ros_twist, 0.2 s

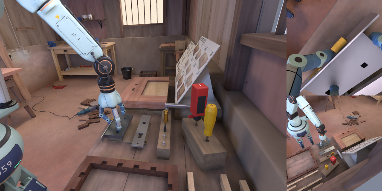R 414 203 36, 1 1 -100, 99 11 1, 78, tips 0 -12 146, 59 33 147, -53 31 147. Base. Camera 633 -343 417, -13 90 -42, 99 12 -6

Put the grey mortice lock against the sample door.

twist: {linear: {x: 0.000, y: 0.000, z: 0.019}, angular: {x: 0.00, y: 0.00, z: 0.00}}
gripper: {position: 0.063}
thumb: {thumb_x: 0.000, thumb_y: 0.000, thumb_z: 0.000}
index: {index_x: 0.000, index_y: 0.000, index_z: 0.000}
middle: {middle_x: 0.000, middle_y: 0.000, middle_z: 0.000}
cmd_vel: {linear: {x: 0.000, y: 0.000}, angular: {z: 0.00}}
